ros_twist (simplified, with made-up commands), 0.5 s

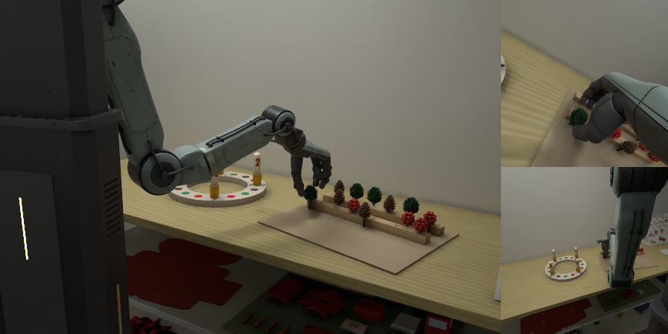R 545 -363 79, 13 -8 -99, 83 -54 15, 53, tips 19 20 148, 31 92 150, 8 93 150, -13 49 79. Base. Camera -813 -559 506, 93 26 -26, 27 -96 1

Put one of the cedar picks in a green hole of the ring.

twist: {linear: {x: 0.001, y: -0.001, z: -0.026}, angular: {x: 0.00, y: 0.00, z: 0.00}}
gripper: {position: 0.041}
thumb: {thumb_x: 0.000, thumb_y: 0.012, thumb_z: 0.000}
index: {index_x: 0.000, index_y: -0.010, index_z: 0.000}
middle: {middle_x: 0.000, middle_y: -0.014, middle_z: 0.000}
ring: {ring_x: 0.000, ring_y: 0.000, ring_z: 0.000}
cmd_vel: {linear: {x: 0.000, y: 0.000}, angular: {z: 0.000}}
